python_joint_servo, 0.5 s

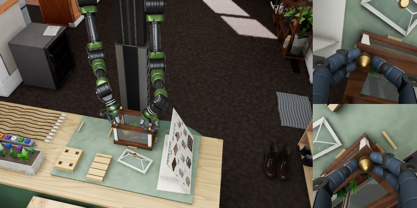R joints -28 27 69 18 -61 150, 607 95 1030, -1 -1 -100, -59 -81 2, 18, tips 0 -18 145, 12 16 146, -12 18 147. L joints 18 24 74 40 -100 90, 605 318 1030, 0 1 -100, 21 -98 -1, 17, tips 0 18 145, 12 -15 146, -12 -18 147. Torso joints 825. Base. Camera 1686 591 2301, -71 -15 -69, -22 97 1
right.servo_j([-0.492, 0.477, 1.202, 0.322, -1.069, 2.626])
right.gripper.move(0.018)
right.move_thumb(0.000, -0.018, 0.145)
right.move_index(0.012, 0.016, 0.146)
right.move_middle(-0.012, 0.018, 0.147)
left.servo_j([0.312, 0.424, 1.285, 0.697, -1.741, 1.577])
left.gripper.move(0.017)
left.move_thumb(0.000, 0.018, 0.145)
left.move_index(0.012, -0.015, 0.146)
left.move_middle(-0.012, -0.018, 0.147)
torso.move(0.825)
base.move(0.000, 0.000, 0.000)

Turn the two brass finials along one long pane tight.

right.servo_j([-0.450, 0.543, 1.096, 0.590, -1.264, 2.081])
right.gripper.move(0.027)
right.move_thumb(0.000, -0.022, 0.146)
right.move_index(0.012, 0.020, 0.147)
right.move_middle(-0.012, 0.022, 0.147)
left.servo_j([0.305, 0.329, 1.427, 0.639, -1.467, 1.993])
left.gripper.move(0.025)
left.move_thumb(0.000, 0.021, 0.145)
left.move_index(0.012, -0.018, 0.146)
left.move_middle(-0.012, -0.021, 0.147)
